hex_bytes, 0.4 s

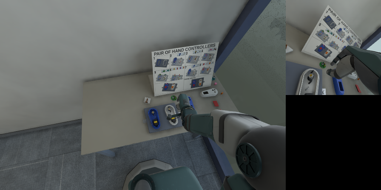R 208 668 328, -3 95 31, 21 -30 93, 7, tips 15 31 124, 15 62 126, 6 44 74. Base. Head 77 60. Camera 764, 0 87 50, 100 0 0

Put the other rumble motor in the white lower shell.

800800800800800800EB980080080080080080080080080046D800800800800
